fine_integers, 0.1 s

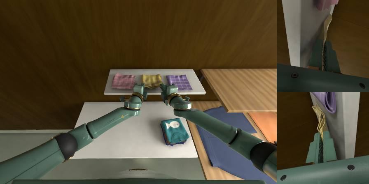R 564 -143 1186, 93 27 -25, -25 -1 -97, 4. L 569 -26 1184, 93 -26 -25, 25 -1 97, 5. Base. Head 0 48. Camera 92 0 1657, 67 0 -74, 0 -100 0
56439,-14334,118560,-14869,11966,-8558,424,56878,-2570,118372,14887,11973,8672,489,0,0,0,16,8363

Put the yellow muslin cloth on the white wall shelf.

56336,-14357,118254,-14781,11860,-8658,0,56780,-2578,118075,14802,11868,8767,0,16,-21,-1,14,8363
